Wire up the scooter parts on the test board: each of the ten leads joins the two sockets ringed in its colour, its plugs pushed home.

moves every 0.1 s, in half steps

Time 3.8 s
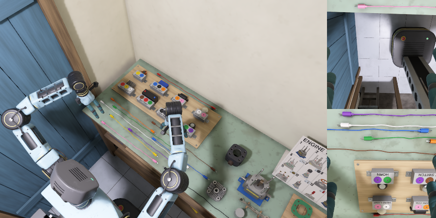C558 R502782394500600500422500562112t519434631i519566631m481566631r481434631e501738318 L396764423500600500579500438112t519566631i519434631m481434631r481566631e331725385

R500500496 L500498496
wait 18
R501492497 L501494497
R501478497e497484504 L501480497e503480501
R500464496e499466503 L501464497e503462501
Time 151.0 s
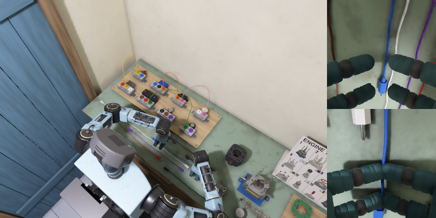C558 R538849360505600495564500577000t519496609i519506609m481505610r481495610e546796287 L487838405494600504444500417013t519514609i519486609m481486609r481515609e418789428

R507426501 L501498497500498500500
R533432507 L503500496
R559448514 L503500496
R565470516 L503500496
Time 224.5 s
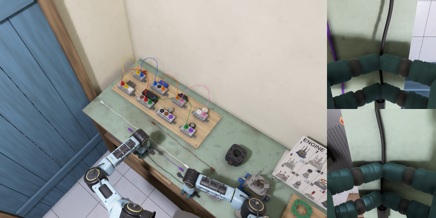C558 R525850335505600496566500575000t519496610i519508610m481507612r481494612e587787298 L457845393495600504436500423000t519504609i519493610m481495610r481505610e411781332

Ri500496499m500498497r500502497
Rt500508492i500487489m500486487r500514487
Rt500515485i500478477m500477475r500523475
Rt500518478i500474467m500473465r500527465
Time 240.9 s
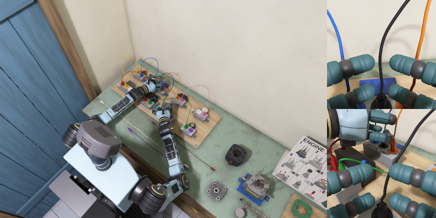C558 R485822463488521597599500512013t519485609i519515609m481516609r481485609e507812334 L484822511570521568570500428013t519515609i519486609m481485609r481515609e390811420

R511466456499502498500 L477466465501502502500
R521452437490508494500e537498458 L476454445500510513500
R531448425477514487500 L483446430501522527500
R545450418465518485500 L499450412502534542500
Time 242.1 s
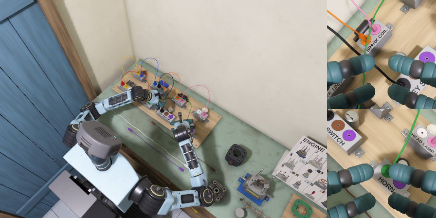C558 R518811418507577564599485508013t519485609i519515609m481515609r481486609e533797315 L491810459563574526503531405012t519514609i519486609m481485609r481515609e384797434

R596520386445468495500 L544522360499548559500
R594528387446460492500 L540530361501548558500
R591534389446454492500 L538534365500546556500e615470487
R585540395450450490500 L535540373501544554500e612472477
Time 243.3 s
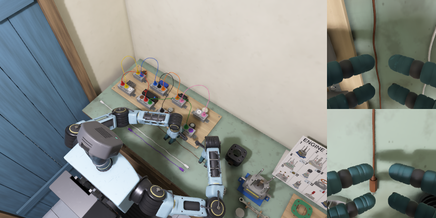C558 R551834375503600498562499578013t519485609i519515609m481515609r481486609e541784300 L504834410497600505429501429012t519514609i519486609m481485609r481515609e430788420

R504530491 L497532490
R500518496
hold
hold
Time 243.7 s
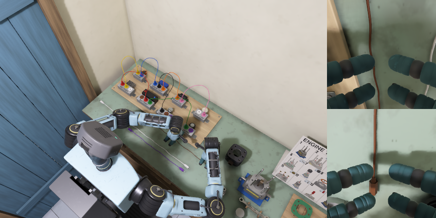C558 R552838374505600495561500579013t519485609i519515609m481515609r481486609e541785300 L504838409495600506428500431012t519514609i519486609m481485609r481515609e431789418

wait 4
R495498503 L496500500
hold
hold
hold
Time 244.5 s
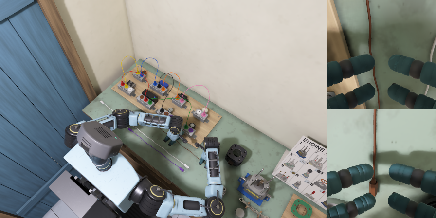C558 R552838375505600496561500579013t519485609i519515609m481515609r481486609e541785301 L504838409495600506428500431012t519514609i519486609m481485609r481515609e431789418

hold
R495510494500504500500
R490526489500508500500
R489548488500514500500
R489560488502518499500
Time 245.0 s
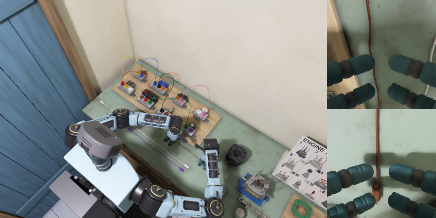C558 R551842373505600495564501577013t519485609i519515609m481515609r481486609e540787300 L504838409495600506428500431012t519514609i519486609m481485609r481515609e431789418

R493554490
R495534494
R497518499
R497508499
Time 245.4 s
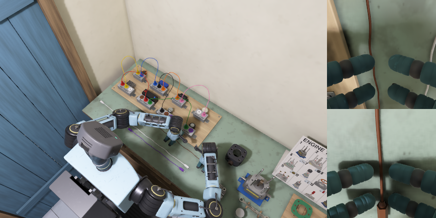C558 R550850372505600496568500573013t519485609i519515609m481515609r481486609e539789299 L504838409495600506428500431012t519514609i519486609m481485609r481515609e431789418

R497504499
hold
Ri500500501 L498498501
Rt500500501
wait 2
Rt500505500i500495500m500495500r500505500
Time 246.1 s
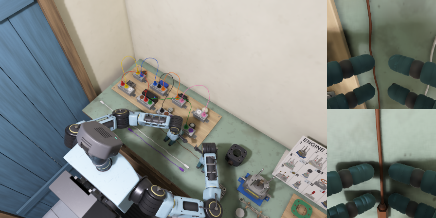C558 R550850372505600496568500573012t519486609i519514609m481515609r481486609e539789299 L504838409495600506428500431012t519514609i519486609m481485609r481515609e431789418

hold
Rt500505500m500495500r500505500
Rt500504501i500496501m500495500r500505500
Rt500504501i500496501m500495500r500505500
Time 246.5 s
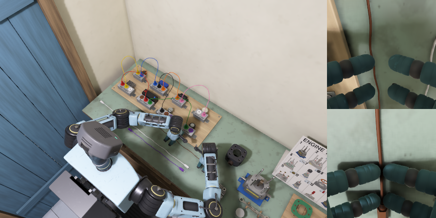C558 R550850372505600496568500573002t519491608i519509608m481509609r481491609e539789299 L504838409495600506428500431012t519514609i519486609m481485609r481515609e431789418

Rt500504501i500496501m500495500r500505500
Rt500505500i500495500m500495500r500505500
Rt500505500i500495500m500494499r500505499
Rt500505500m500494499r500506499
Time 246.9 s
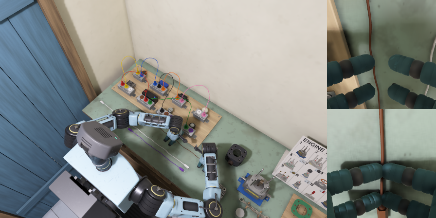C558 R550850372505600496568500573000t519495610i519507610m481507611r481493611e539789299 L504838409495600506428501431012t519514609i519486609m481485609r481515609e431789418

Rt500505499i500494499m500497498r500504498
Rt500505496i500493495m500492493r500508494
Rt500512488i500482483m500481481r500519481
Rt500518480i500475470m500474468r500525468
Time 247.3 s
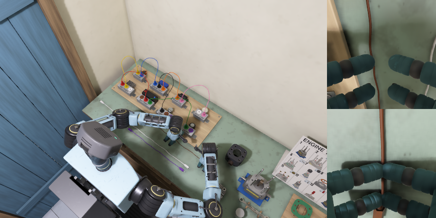C558 R550850372505600496568500573000t519496610i519507610m481506610r481495610e539789299 L504838409495600506428500431012t519514609i519486609m481485609r481515609e431789418

Rt500519478i500474466m500474465r500526465
R497490499t500518479i500474467m500475466r500525466 L494498501
R496468497t500518480i500475468r500525467 L491498505
R500440491 L483500511500502500500
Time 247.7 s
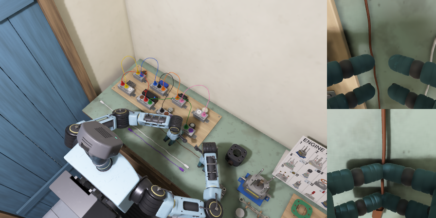C558 R550849372505600496568500573000t519496609i519507609m481505610r481495610e539788298 L503838409495600506428501431012t519514609i519486609m481485609r481515609e430789419

R504420478 L474500518
R512424451 L469500523500504500500
R524444417 L467498524
R529470397 L472498519
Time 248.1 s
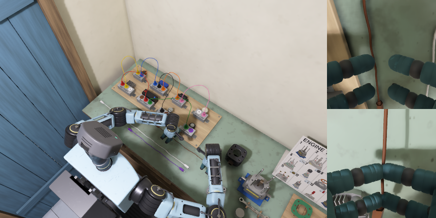C558 R552837365505600496568499573000t519496609i519507609m481505610r481495610e541782291 L499838413496600506427501432012t519514609i519486609m481485609r481515609e426790422

R532486393 L479498516498502501500
R526496407498502501500 L485498510
R522498425 L489500508
R514500445 L492500506
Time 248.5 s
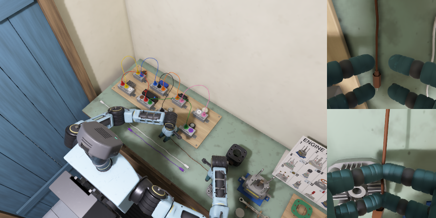C558 R558835348505600496569500573000t519496609i519507609m481505610r481495610e539772277 L496838415495600505426500433012t519514609i519486609m481485609r481515609e423791424

R509500461
R505500475
L496498500
hold
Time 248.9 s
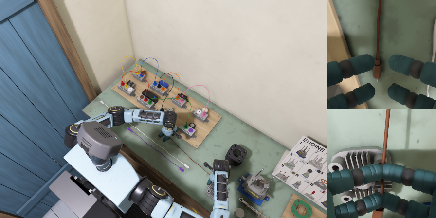C558 R559836343505600496569500573000t519496609i519507609m481505610r481495610e538768273 L496838416495600505426500433012t519514609i519486609m481485609r481515609e423791424

hold
hold
L504512495502502499500
L513528491
L519550488500504500500
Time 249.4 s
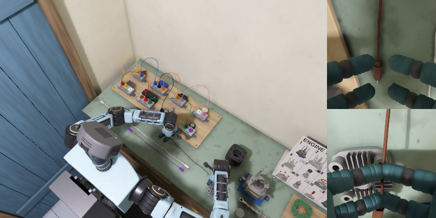C558 R559836343505600495569500573000t519496609i519507609m481505610r481495610e538768273 L497840415495600506426500433012t519514609i519486609m481485609r481515609e424791423

L519564485500506500500
L512556489
L503536494
L499518498
